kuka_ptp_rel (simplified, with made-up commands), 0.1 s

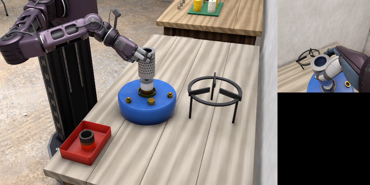R joints 79 53 -74 120 46 -56 115, 549 -70 1027, 27 73 -63, 94 -35 0, 53, tips 13 7 105, 20 73 106, 5 73 105, -9 35 47, -18 35 42. Torso joints 606. Base. Camera 1173 -723 1474, -59 58 -55, 72 70 -3

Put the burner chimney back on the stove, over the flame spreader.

PTP_REL {A1 -1.68, A2 0.02, A3 -0.20, A4 0.01, A5 -1.92, A6 0.79, A7 0.54}
GRIP(38.5)
